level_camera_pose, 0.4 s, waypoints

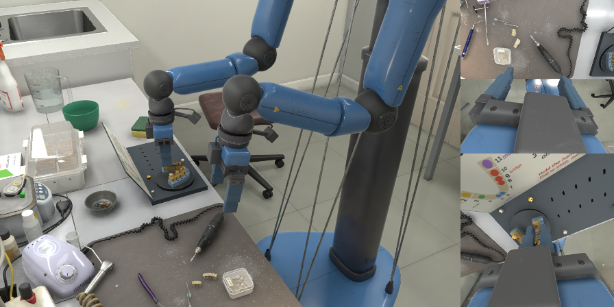R -181 645 996, 1 100 0, -15 0 99, 15. L -17 552 725, -17 98 -5, -27 0 96, 94. Base. Camera 716, 0 53 85, 100 1 0
R455661499501600500485500599015 L496638431483598495473500596094 B500500500

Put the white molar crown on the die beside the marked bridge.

R458658508500600500486500599018 L496638431483598495472500596094
